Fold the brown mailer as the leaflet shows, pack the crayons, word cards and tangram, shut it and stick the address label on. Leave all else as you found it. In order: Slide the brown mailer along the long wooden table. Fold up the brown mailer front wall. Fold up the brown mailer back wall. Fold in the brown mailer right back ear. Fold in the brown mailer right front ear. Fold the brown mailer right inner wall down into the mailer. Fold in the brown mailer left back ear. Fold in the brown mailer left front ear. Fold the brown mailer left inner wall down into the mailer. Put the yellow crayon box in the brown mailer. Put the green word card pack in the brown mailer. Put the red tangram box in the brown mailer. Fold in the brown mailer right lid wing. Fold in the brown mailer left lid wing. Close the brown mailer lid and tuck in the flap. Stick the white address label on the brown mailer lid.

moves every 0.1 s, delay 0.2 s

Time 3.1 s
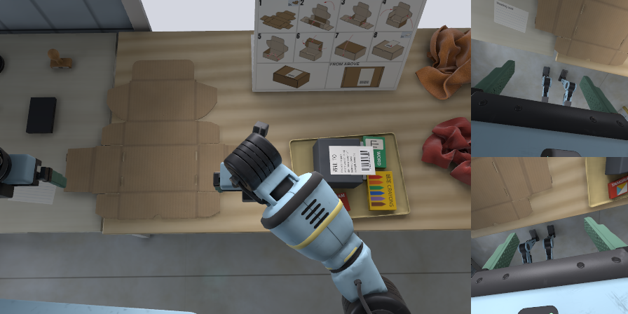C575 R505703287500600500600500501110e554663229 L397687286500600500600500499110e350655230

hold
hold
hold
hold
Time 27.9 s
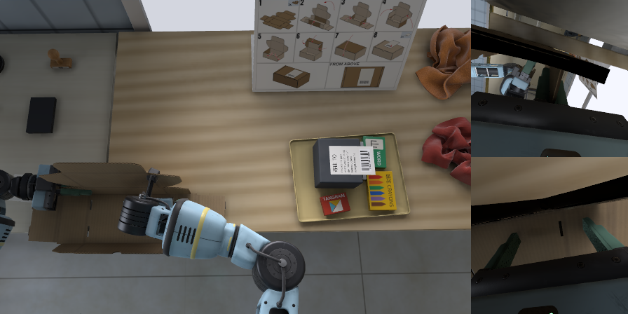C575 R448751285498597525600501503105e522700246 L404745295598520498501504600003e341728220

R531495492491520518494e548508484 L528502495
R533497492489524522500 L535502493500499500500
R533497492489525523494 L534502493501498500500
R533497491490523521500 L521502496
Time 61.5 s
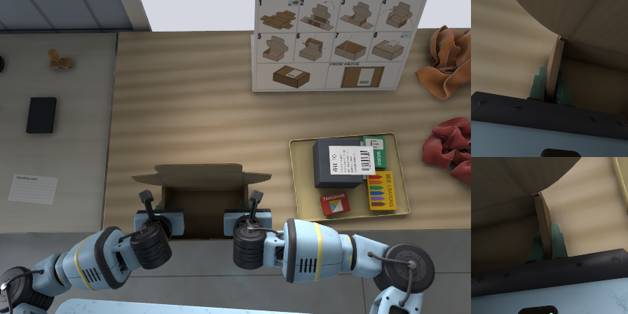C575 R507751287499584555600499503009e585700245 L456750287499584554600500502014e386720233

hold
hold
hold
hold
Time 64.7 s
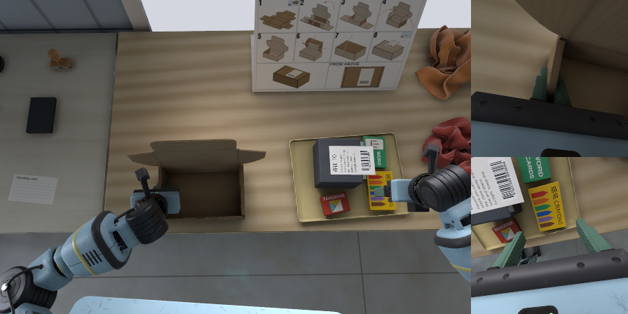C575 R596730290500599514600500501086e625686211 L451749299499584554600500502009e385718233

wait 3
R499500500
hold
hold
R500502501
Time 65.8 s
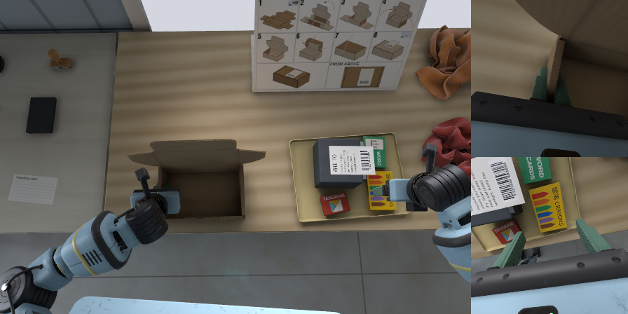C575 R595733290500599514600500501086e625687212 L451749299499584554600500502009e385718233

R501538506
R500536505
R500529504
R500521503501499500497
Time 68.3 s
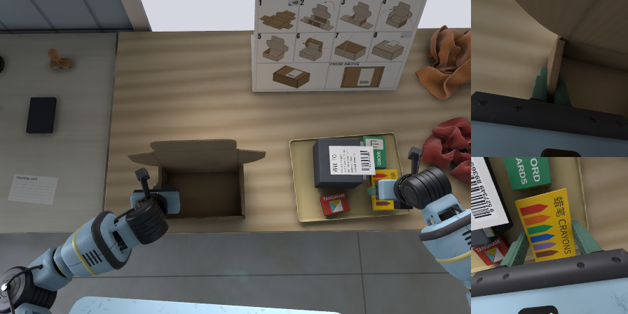C575 R598744293500599514600500502070e624690212 L451749299499584554600500502009e385718233

R512469488
R493485494
R474496498e497495507
R454501499
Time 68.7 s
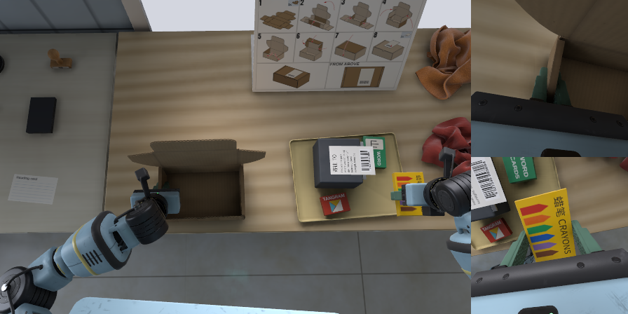C575 R602729287500599514600500502070e627686207 L451749299499584554600500502009e385718233

R440500499
R426501499
R418502499
R413501500e466501544
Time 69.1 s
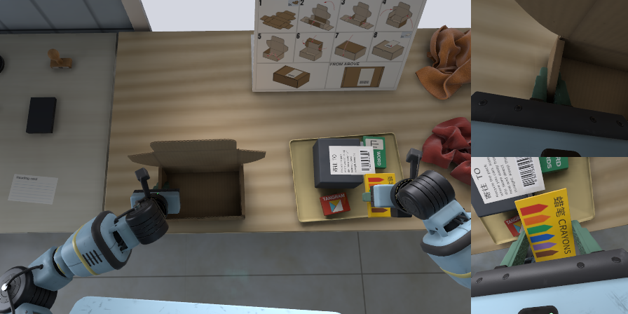C575 R577729287500599514600500502070e622686216 L451749299499584554600500502009e385718233

R412501500499500501500e457500547
R415501501e452500545
R420502502e449502540
R426500504e447500535
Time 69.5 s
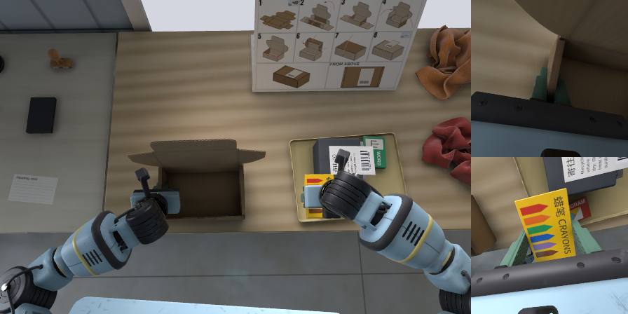C575 R540730286500599513600500502070e604687236 L451749299499584554600500502009e385718233

R431500505e447499529
R434501507500499500500e445499524
R437501509e445498519
R441503509
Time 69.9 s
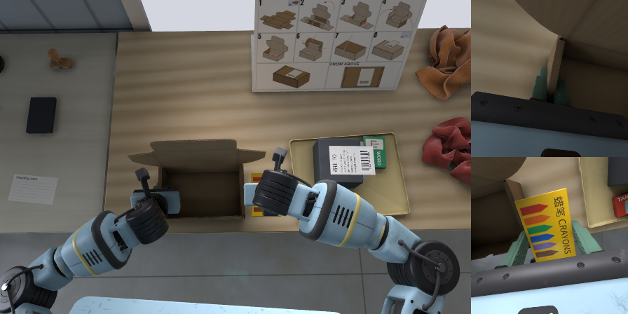C575 R509730288500599513600500502070e580686250 L451749299499584554600500502009e385718233

R447508509
R461519507
R478532506
R491543504
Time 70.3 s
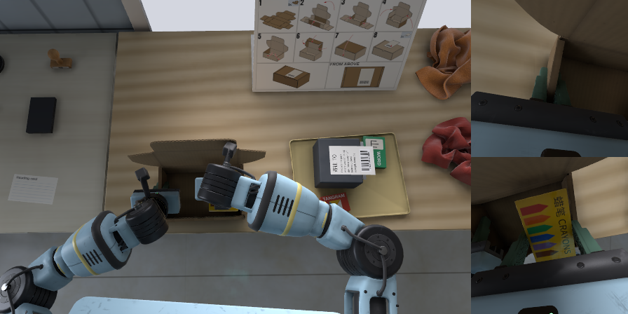C575 R487734291500599513600499502070e558688254 L451749299499584554600500502009e385718233

R498547502e499522497
R501537500e501515498
R501523500
R501511500
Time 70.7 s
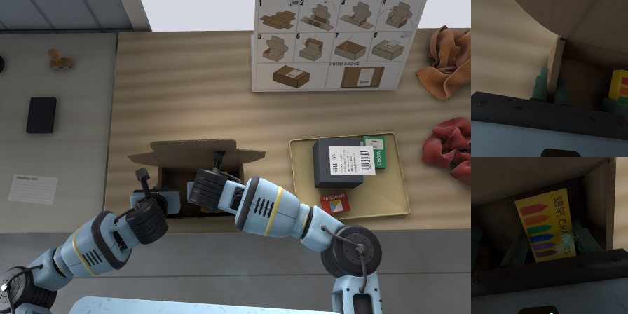C575 R484752292500599513600500503070e555696253 L451749299499584554600500502009e385718233

hold
hold
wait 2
R500500501500500500490
R500502501500500500516
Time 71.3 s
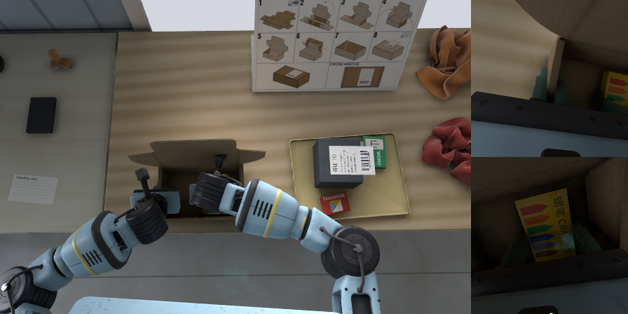C575 R484755292500599513600500503070e556698253 L451749299499584554600500502009e385718233

hold
hold
hold
R500498500
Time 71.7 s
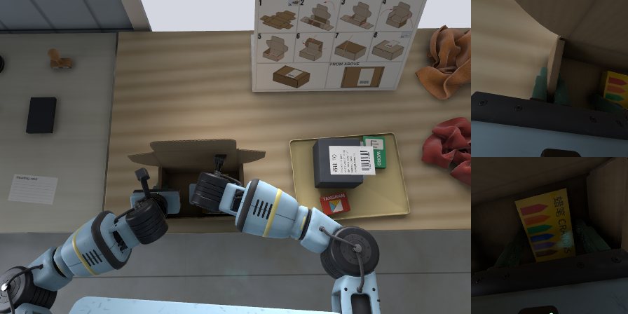C575 R484756292500599514600500503086e555698253 L451749299499584554600500502009e385718233

R500488499
R500475499
R501459497
R505450495500499500500
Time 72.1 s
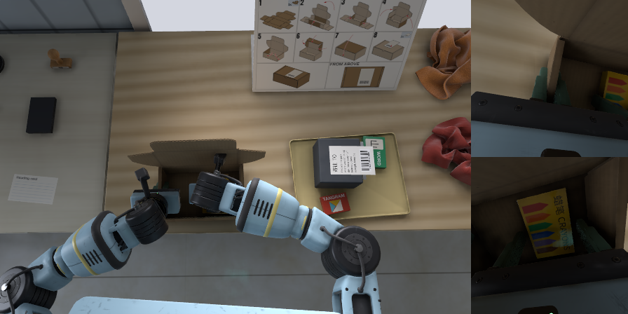C575 R484750292500599514600500503086e556695253 L451749299499584554600500502009e385718233

R522456494500495500500e526477499
R541471494500489500500e543484495
R559484495500482500500e557493489
R569493496500476500509e567498481
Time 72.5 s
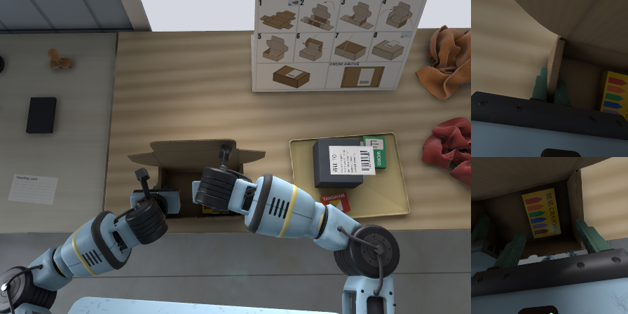C575 R494732289498599514599500511086e566687253 L451749299499584554600500502009e385718233

R571498495500472500500
R568499497500471500500
R564500506500473499500
R563501516500474499500
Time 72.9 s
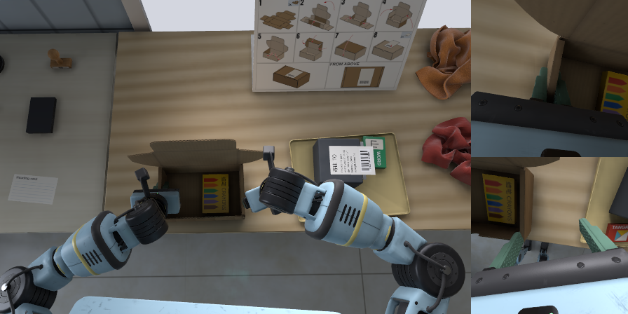C575 R523730288492599513588500548095e594687243 L451749299499584554600500502009e385718233

R561501525500476499500e525498481
R559501530500477499504e515496488
R559501532500477499500e509497492
R559501532500477499500
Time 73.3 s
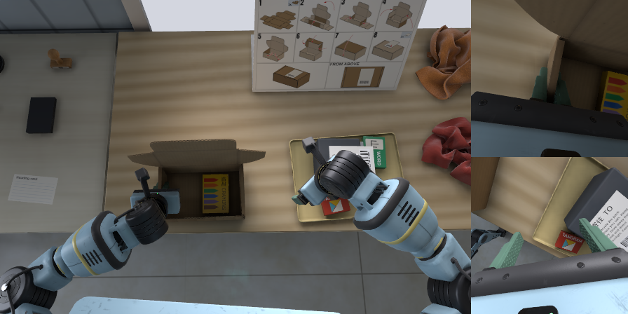C575 R550730298489599509565500576099e606687235 L451749299499584554600500502009e385718233

R559501530500477499500
R558501528501477499500
R551501525501480500500
R543500522501483499500
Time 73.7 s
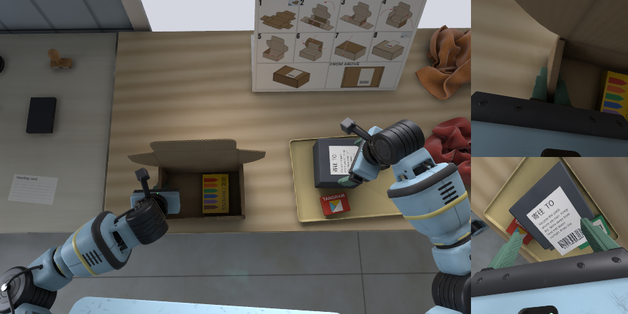C575 R575731311486599505535500594099e605686235 L451749299499584554600500502009e385718233

R537501519500484499500
R529501514500487499500
R520500510501491499500
R517500509501493499500
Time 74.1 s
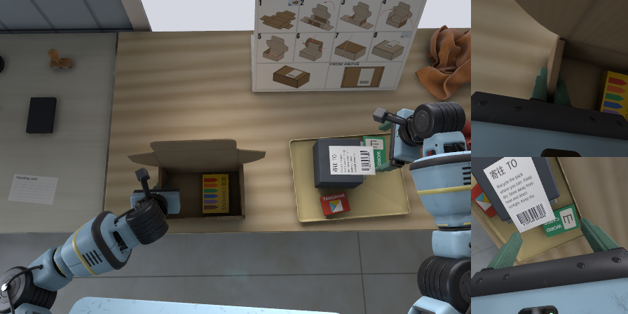C575 R592731319485599501513500599099e597684241 L451749299499584554600500502009e385718233

R515500508500494499500
R508500505
hold
hold
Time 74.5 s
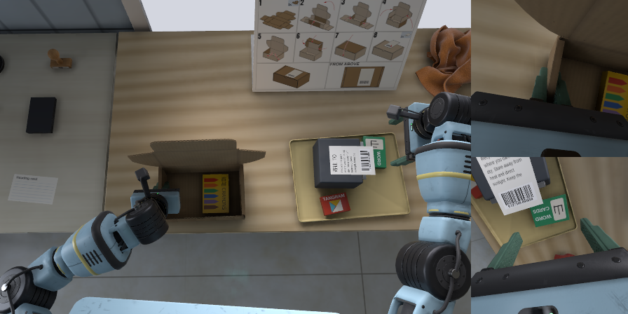C575 R598731322485599501505500600099e586681247 L451749299499584554600500502009e385718233

hold
R498510501
R496520501
R496530500500500499500
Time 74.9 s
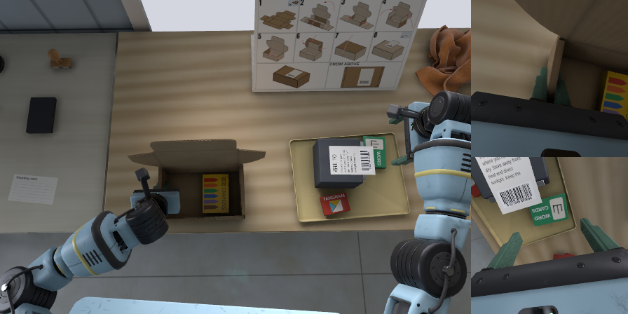C575 R597732322486599501505500600099e586681247 L451749299499584554600500502009e385718233

R495534501
R495536501
R495534501
R496527500
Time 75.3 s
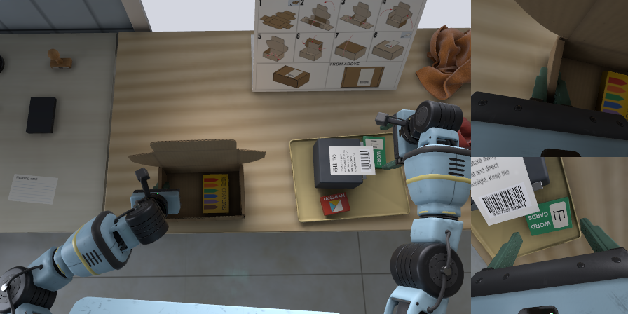C575 R596746322487599501505500600099e587689246 L451749299499584554600500502009e385718233

R497519500500499500497
R499510500
R499504501500500500497
hold
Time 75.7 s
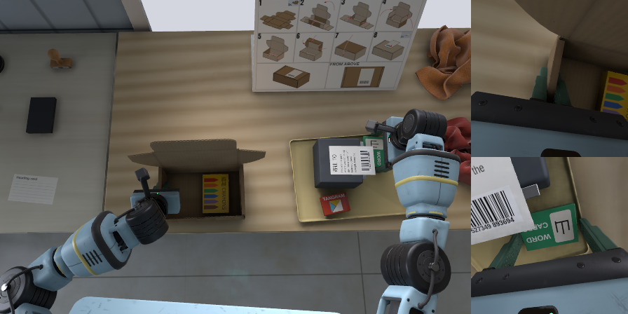C575 R594754322487599501504499600095e585693247 L451749299499584554600500502009e385718233

R499503499499500500497
hold
R499503498499500500497
hold
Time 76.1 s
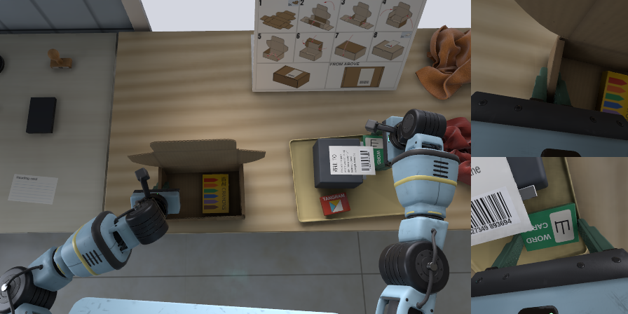C575 R594755323487599502505499600089e585693247 L451749299499584554600500502009e385718233

R499503497498499500497
hold
hold
R502491496
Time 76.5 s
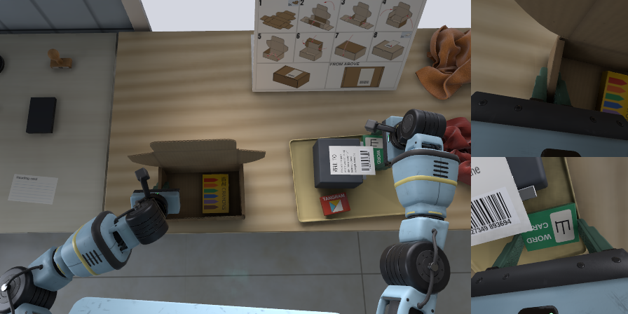C575 R594754323487599502504499600088e585693247 L451749299499584554600500502009e385718233

R505478494
R512468490e528485486
R517463486500500501500e533482483
R514458483
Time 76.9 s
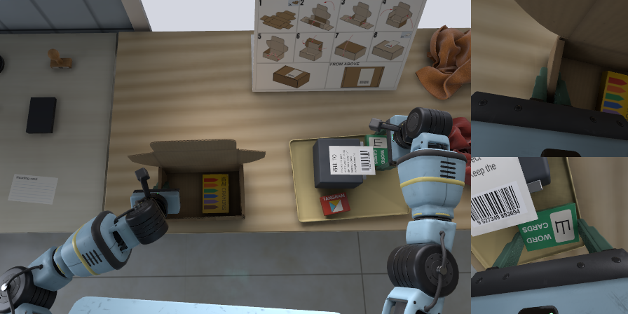C575 R597747321487599501504499600088e592690244 L451749299499584554600500502009e385718233

R503455485500501501500
R488468484500506500500
R476484481500511500500
R469493479499514500500
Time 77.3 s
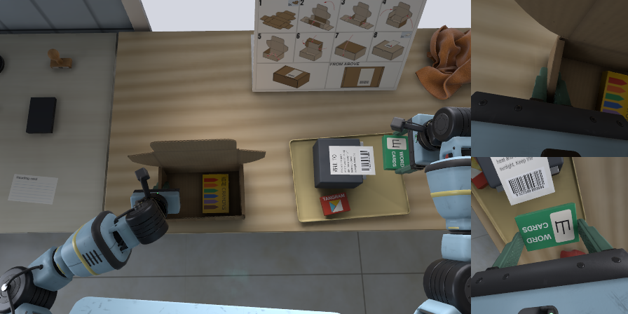C575 R598730314487599502508499600088e604684236 L451749299499584554600500502009e385718233

R459496480499517501500
R447500480500520501500e510503490
R440503480500522501500e505500495
R436504480500523501500
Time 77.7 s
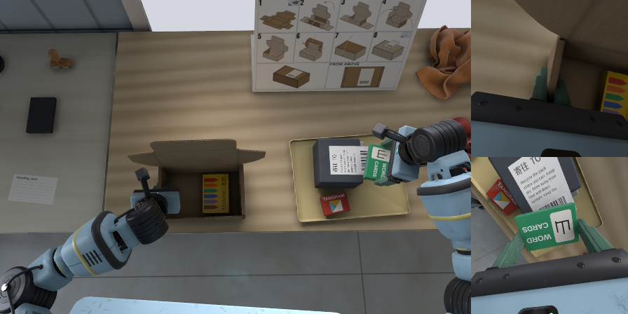C575 R581728305488599505532499595088e612685229 L451749299499584554600500502009e385718233

R435504480499522501500
R436503479499522501500
R436504478500522501500
R436504477500522501500e478501519
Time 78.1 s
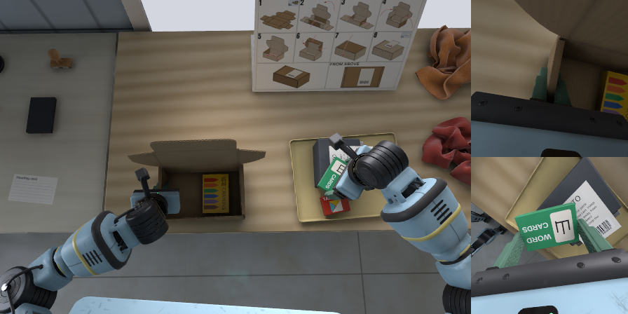C575 R554729295490599509561499579088e609687232 L451749299499584554600500502009e385718233

R438503480499523501500e471499523
R440501486500525501500e465499525
R442500493500529501500e459501526
R445500500500533501500e452499526
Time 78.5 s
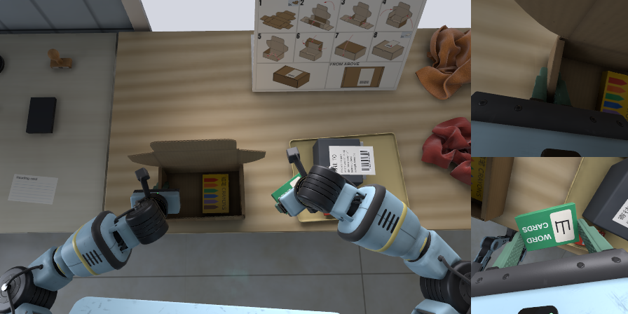C575 R527731287493599512585499553088e597687241 L451749299499584554600500502009e385718233

R447499506500532501500e450497523
R447499509500528501500e446496520
R448501509500518500500
R448503508500508500500
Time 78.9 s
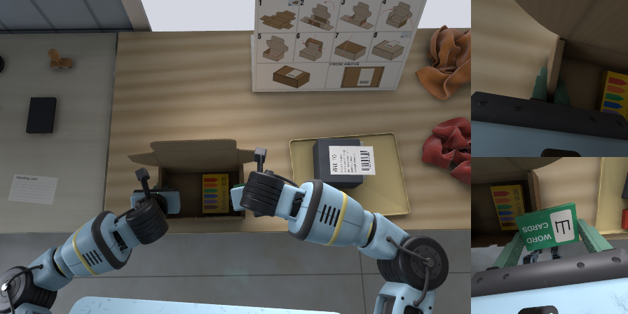C575 R504730288499599514599500510088e575686251 L451749299499584554600500502009e385718233

R457511507
R468521506
R483534505
R493543503e493519499
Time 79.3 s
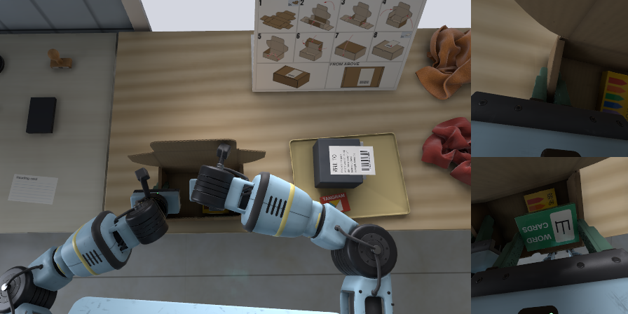C575 R485735291501599514600499503088e556688254 L451749299499584554600500502009e385718233

R500537501
R500524500
R500511500
hold
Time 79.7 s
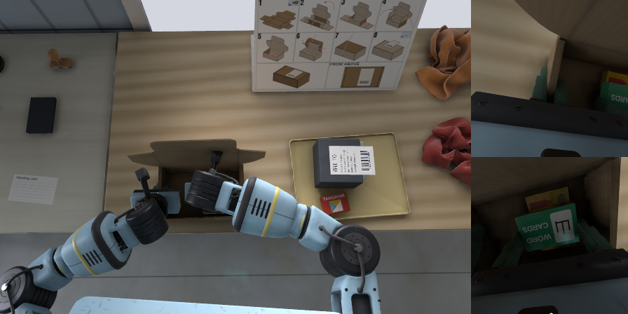C575 R483750291500599514600499503088e554695253 L451749299499584554600500502009e385718233

hold
R500501500500500500510
hold
hold
hold
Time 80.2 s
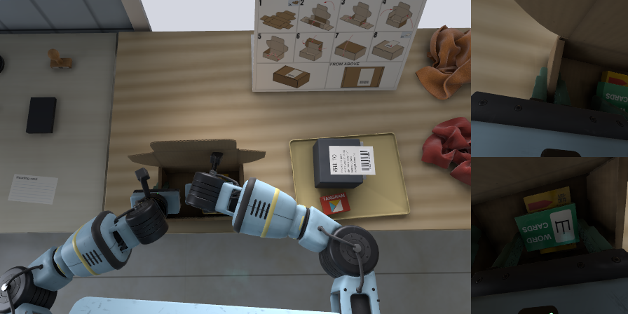C575 R483751291500599514600499503097e554695253 L451749299499584554600500502009e385718233

R500495500
R500483499
R502470497
R507458493
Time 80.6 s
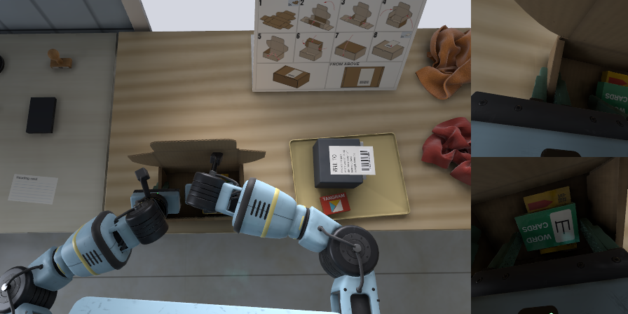C575 R483749291500599514600499503098e554694254 L451749299499584554600500502009e385718233

R522459493e523479500
R547474496500499500500e546486495
R565488498500497500500e560495489
R571494498499496500500e563499483
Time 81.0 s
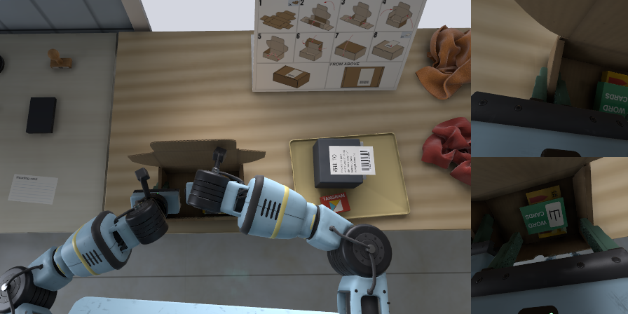C575 R490733289500599515600499503098e565687253 L451749299499584554600500502009e385718233

R568497496499495500493e560500478
R567500494500495500500e558501473
R565502493500495500500e551502471
R563506494499495499500e547503468
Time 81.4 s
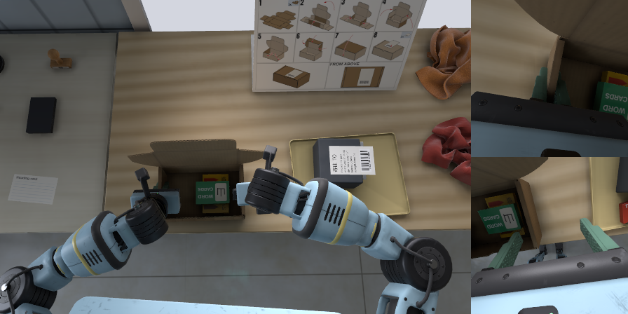C575 R520731288499599514599500510091e592687244 L451749299499584554600500502009e385718233

R563512494499495499495e544503465
R562517494500496500500
R557519495500497500500
R544517497500498499500
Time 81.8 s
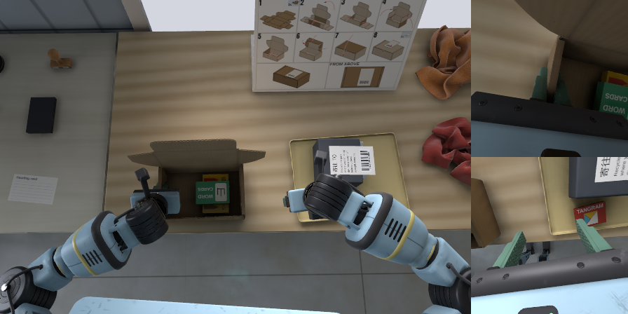C575 R547734285498599514598500517086e612688229 L451749299499584554600500502009e385718233

R529512498
R514506499500499500500
hold
hold
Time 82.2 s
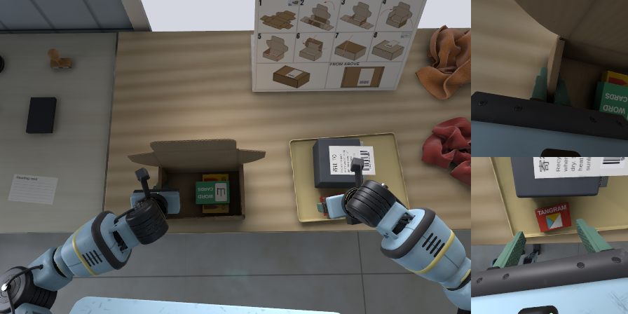C575 R564741284498599514598499520086e619690220 L451749299499584554600500502009e385718233

R499500500
R500503501
R500511503499501500500
R500520505
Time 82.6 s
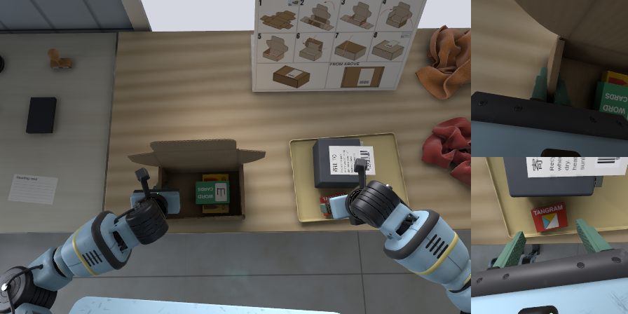C575 R564741284497599514598500521086e619690220 L451749299499584554600500502009e385718233

R499528505
R499529504
R500523504
R500514502
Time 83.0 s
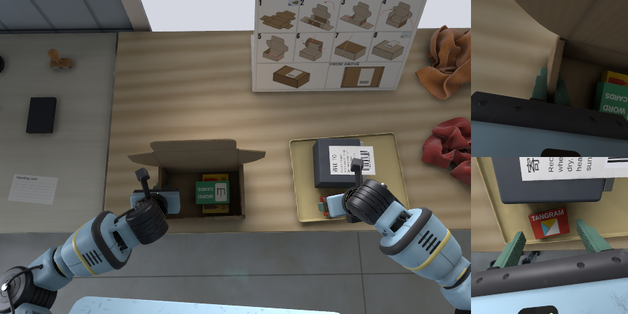C575 R564750286497599513598500520086e618695221 L451749299499584554600500502009e385718233

R500506501
Re500496501
R500500500
R500500500500500500497
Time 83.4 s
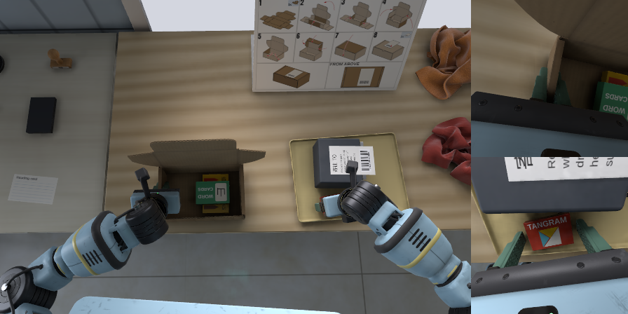C575 R564755287497599513598500520086e617695222 L451749299499584554600500502009e385718233

R500501500
R500501500500500500497
hold
R500500500500500500497
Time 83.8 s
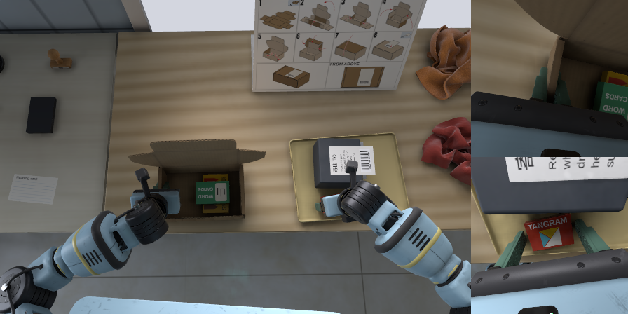C575 R564756287497599513598500520080e617695222 L451749299499584554600500502009e385718233

hold
R500500500500500500497
hold
R500500500500500500497
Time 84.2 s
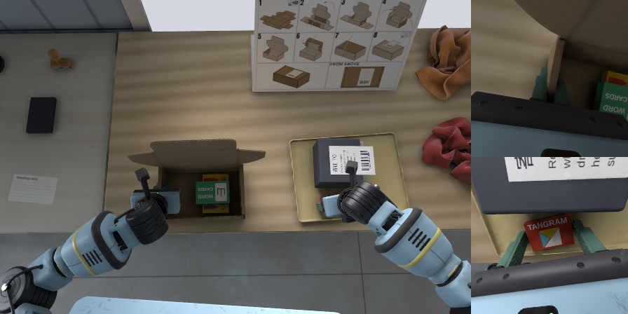C575 R564756287497599513598500520074e617695222 L451749299499584554600500502009e385718233

hold
R500500500500500500497
hold
R500500500500500500497
hold
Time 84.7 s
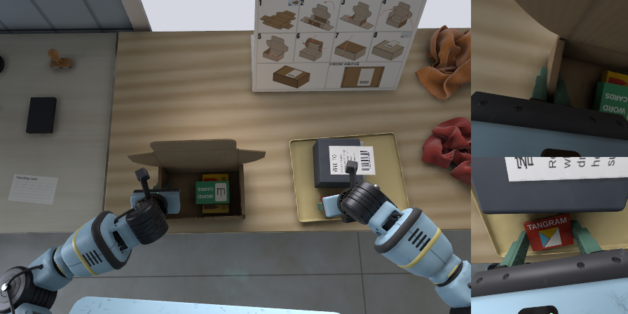C575 R564756286497599513598500520068e617695222 L451749299499584554600500502009e385718233

R500500500500500500497
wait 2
R499484501
R496468501
R484460501
R470460501
R453464501500501500500
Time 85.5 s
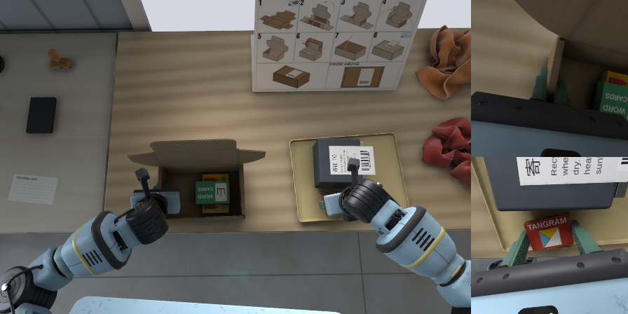C575 R563747287497599513598500520068e616692223 L451749299499584554600500502009e385718233

R441473501500503500500e467488534
R432481502500505500500
R428487503500506500500
R429494505500507500500
